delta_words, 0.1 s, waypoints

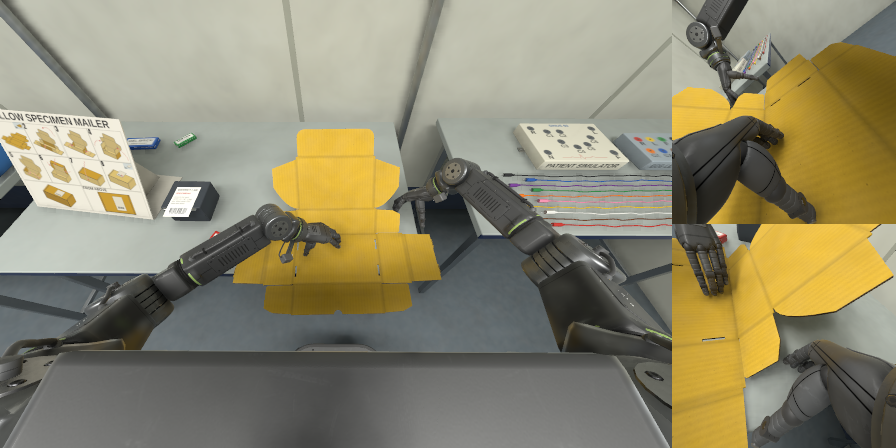R 227 602 406, -6 92 -39, -72 23 65, 81, tips 13 -11 103, 18 86 105, 4 90 105, -11 91 102, -24 88 86. L -42 618 303, 3 100 0, -96 3 -28, 81, tips 13 11 103, 18 -89 104, 3 -90 105, -11 -90 102, -24 -88 86. Base. Head 0 57. Camera 1413, 0 84 54, 100 0 0

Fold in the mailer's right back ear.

R left 1 up 6 near 15t500500500i500503499m500500500r500500500l500500500 L down 13 near 1 ccw 1t501500500i500500500m500501500 B500500500 E499500
